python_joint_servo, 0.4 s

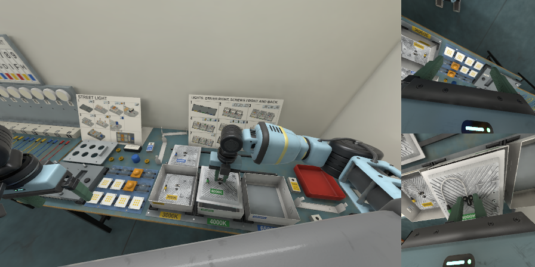R joints 78 38 -81 111 78 -88 87, 384 -133 134, -9 9 -99, -27 -96 -7, 23. L joints 107 78 -91 134 94 -92 56, 311 332 267, 1 0 -100, 1 100 0, 110. Torso joints 506. Base. Head -8 42. Camera 112 -12 638, 74 -10 -67, -14 -99 0
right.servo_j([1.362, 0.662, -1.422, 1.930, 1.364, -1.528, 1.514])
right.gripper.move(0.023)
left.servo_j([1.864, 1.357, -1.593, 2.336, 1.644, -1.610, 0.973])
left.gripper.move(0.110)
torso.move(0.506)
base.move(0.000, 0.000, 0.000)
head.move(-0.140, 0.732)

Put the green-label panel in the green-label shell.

right.servo_j([1.337, 0.688, -1.424, 1.932, 1.362, -1.506, 1.484])
right.gripper.move(0.000)
left.servo_j([1.864, 1.357, -1.593, 2.336, 1.644, -1.610, 0.974])
head.move(-0.141, 0.730)
